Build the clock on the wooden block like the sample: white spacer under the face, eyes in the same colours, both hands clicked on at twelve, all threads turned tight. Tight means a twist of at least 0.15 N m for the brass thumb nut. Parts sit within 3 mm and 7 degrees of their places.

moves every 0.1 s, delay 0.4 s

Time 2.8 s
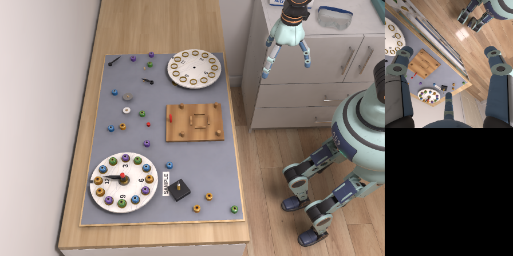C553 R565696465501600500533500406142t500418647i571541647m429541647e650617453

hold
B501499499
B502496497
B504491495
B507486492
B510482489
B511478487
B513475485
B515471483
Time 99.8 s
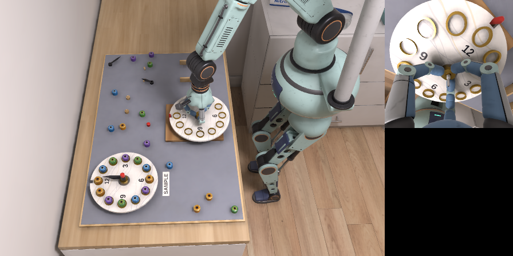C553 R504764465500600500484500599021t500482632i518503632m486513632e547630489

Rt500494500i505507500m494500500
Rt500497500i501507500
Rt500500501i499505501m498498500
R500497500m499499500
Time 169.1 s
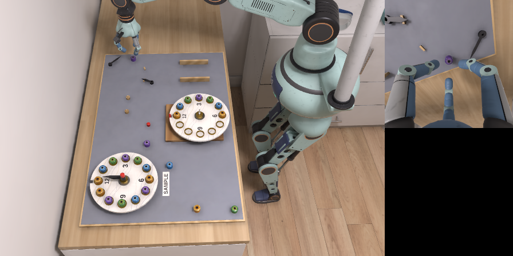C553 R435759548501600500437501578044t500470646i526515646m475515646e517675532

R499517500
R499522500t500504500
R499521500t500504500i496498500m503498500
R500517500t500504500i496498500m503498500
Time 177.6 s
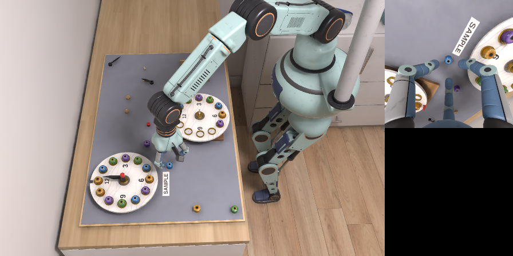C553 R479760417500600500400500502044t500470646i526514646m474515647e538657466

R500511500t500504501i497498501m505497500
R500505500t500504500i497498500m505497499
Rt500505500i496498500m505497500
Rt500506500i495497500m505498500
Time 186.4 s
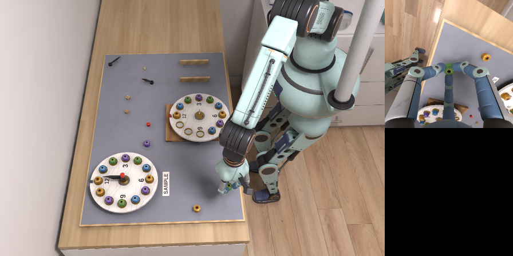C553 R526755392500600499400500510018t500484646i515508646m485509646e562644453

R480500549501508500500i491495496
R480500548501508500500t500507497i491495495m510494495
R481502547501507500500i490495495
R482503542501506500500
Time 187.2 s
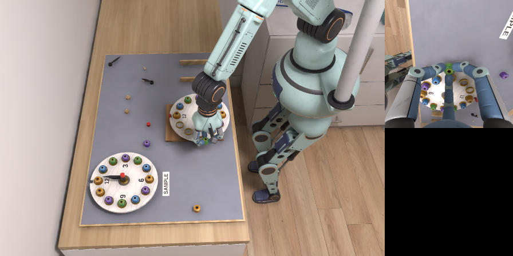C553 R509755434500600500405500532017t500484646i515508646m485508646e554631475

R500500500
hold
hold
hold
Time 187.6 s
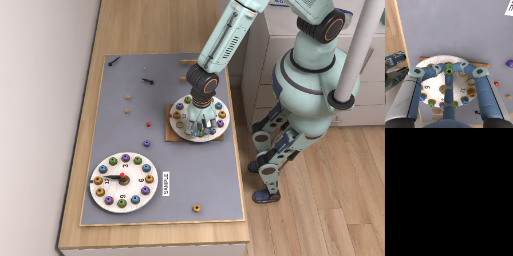C553 R505757442500600500407500536017t500484646i515508646m485508646e551631480

R500503502
R501507504
R500507504
R500505503
R500504501
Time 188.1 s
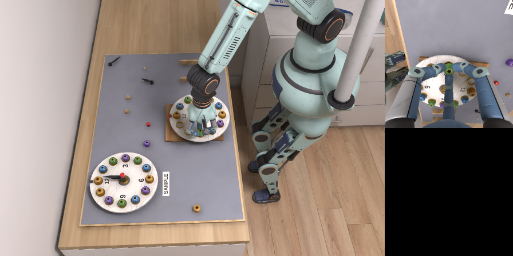C553 R505757442499600500407499536017t500484646i515508646m485508646e552631480

R500504500
hold
R500501500
hold
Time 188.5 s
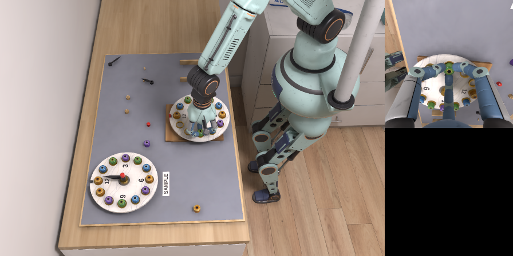C553 R506760444500600500407500536017t500484646i515508646m485508646e551632480

hold
R501500500t500504498i495497498m505497498
R501499500t500499500i499500500m501500500
R500499500t500498500i502501500m498501500
R500498500t500496500i503502500m496502500
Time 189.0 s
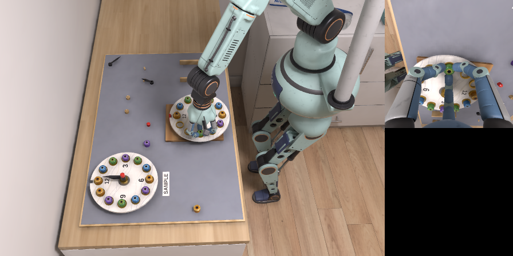C553 R506760444500600500407499536017t500484646i515508646m485508646e550632479

R500494500t500489500i509505500m491505500
R499489500t500488500i510506500m490506500
R492486499i508504500m493504500
R482485498i504502500
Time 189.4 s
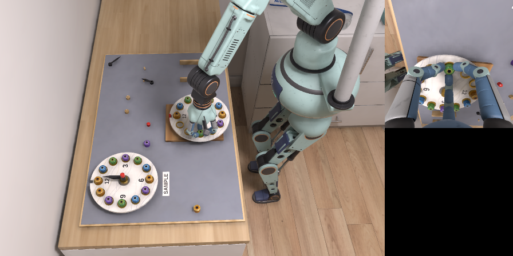C553 R506760444500600500407499536021t500482646i516509646m484509646e550632479

R468487497
R457492496
R451496495
R450498494
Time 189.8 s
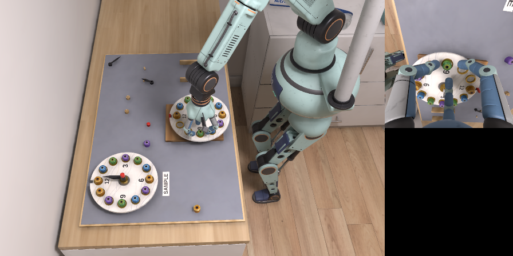C553 R503755443499600500407499536042t500471646i525515646m475515646e552630481

R450501494
R450504495
R453508496
R459512496
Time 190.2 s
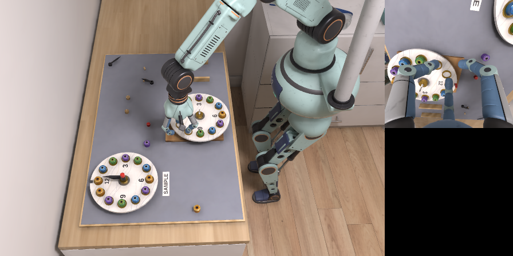C553 R484752442500600500407500536044t500470646i526515646m474515646e545637480

R473515497
R486516498
R495509499
hold
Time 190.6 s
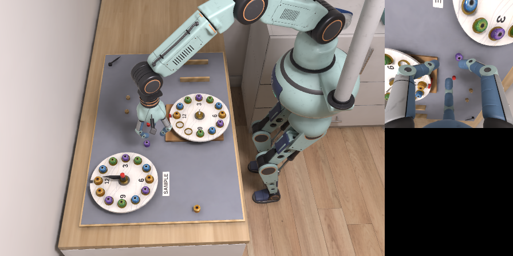C553 R463754439501600501407500536044t500470646i526515646m474515646e533653478

hold
hold
hold
R500509500t500504500i496498500m504498500
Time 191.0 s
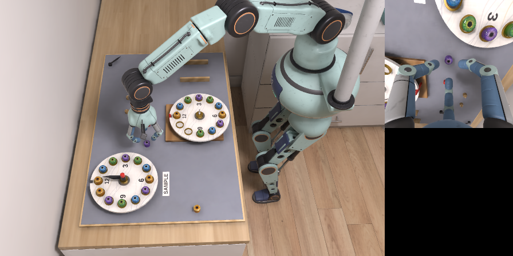C553 R458759439500600500407500536044t500470646i526515646m474515646e528663477

R500517500
R499522500t500504500m504498500
R499522500t500504500i496498500m504498500
R500517500t500504500i496498500m504498500
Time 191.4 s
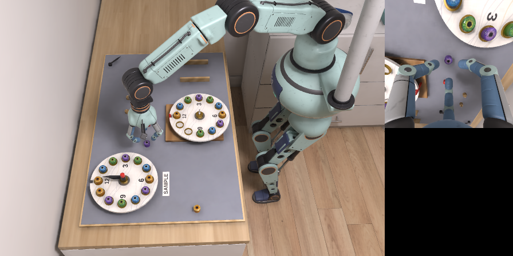C553 R458759439499600500407499536044t500470646i526515646m475515646e528663477

R501510500t500504500i496498500m504498500
R500505500t500504500i496498500m504497500
R500501500t500504500i496498500m504497500
Rt500504500i496498500m504497500
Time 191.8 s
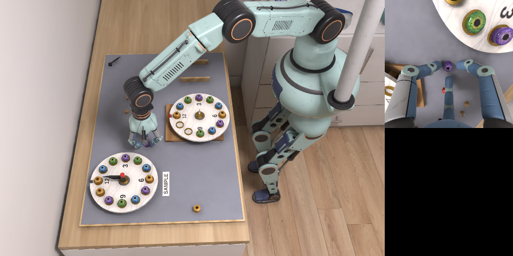C553 R457769439500600500407500536033t500476646i521512646m479512646e527668476

Rt500504500i496498500m504498500
Rt500504500i496497500m504498500
Rt500501500i498499499m502499499
R500496500t500503498i494496496m506496496
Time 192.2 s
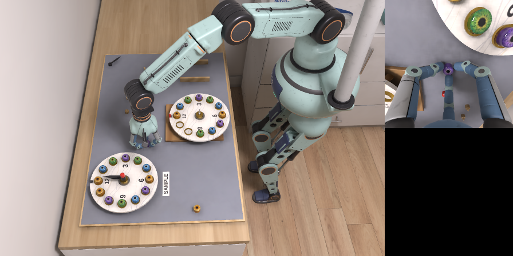C553 R458771439500600500407499536023t500481646i517510646m484509647e526669476

R500490500t500507496i490494494m510494494
R502482500t500508496m511494494
R507476501500502500500m510495495
R519470503500508500500
R533470505500514499500
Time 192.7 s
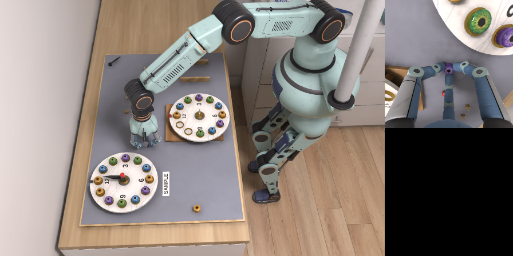C553 R458770439500600500407499536019t500482647i515509647m486508647e527669476

R546479507500519499500
R552491509500521499500
R552498509500521499500
R549502508500520499500
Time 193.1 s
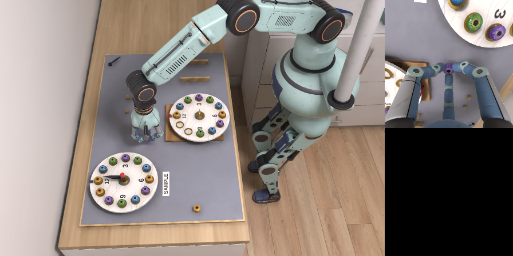C553 R461760439499600500409499541017t500483646i514508646m486508646e530659477

R537505506500516499500
R523507504500510499500
R510505502
R502502500500501500500
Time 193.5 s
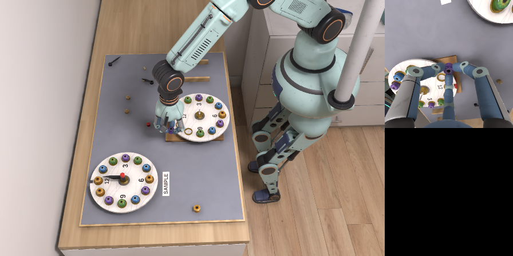C553 R483754443499600500425500566017t500483646i514508646m486508646e542640480

R500500500
hold
hold
hold
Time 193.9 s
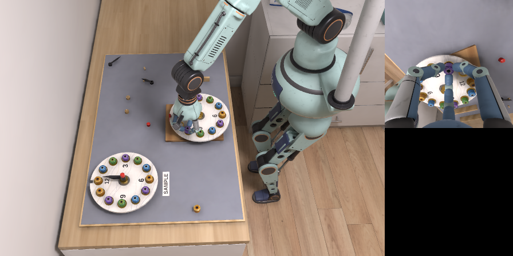C553 R494756445500600500437500578017t500483646i514508646m486508646e546635481

R500502501m509494495
R501505503
R501505503
R501505503
R501505503
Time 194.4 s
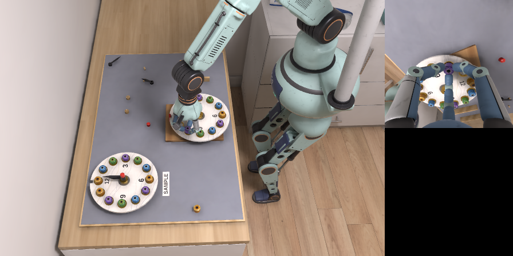C553 R494756445500600500437500578017t500483646i514508646m486508646e547634481

R501504503
R501504501
R501504500
hold
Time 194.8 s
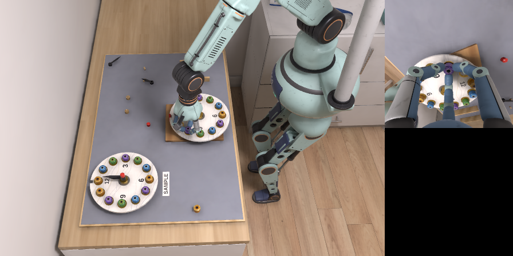C553 R495759446500600500437500578017t500483646i514508646m486507646e546635481

hold
Rt500506498i493496497m507496497
Rt500502499i498499499m502498499
R500499500t500499500i501501500m499501500
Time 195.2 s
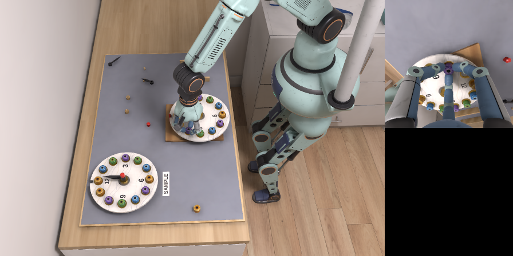C553 R495760447500600500437500578017t500483646i514508646m486508646e545636481

R500498500t500497500i503502500m497502500
R500494499t500495500i504502500m496502500
R500489498t500488500i510506500m489507500
R501486492t500491500i509505500m490506500
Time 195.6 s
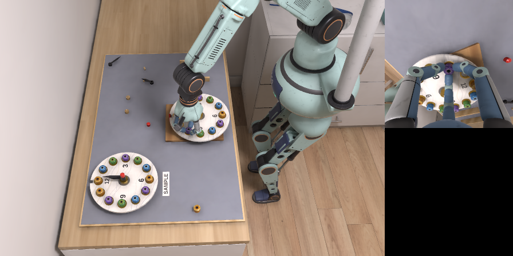C553 R495760447500600500437500578018t500483646i515509646m486508646e545636481

R502485483
R503488469
R505491458
R505495451
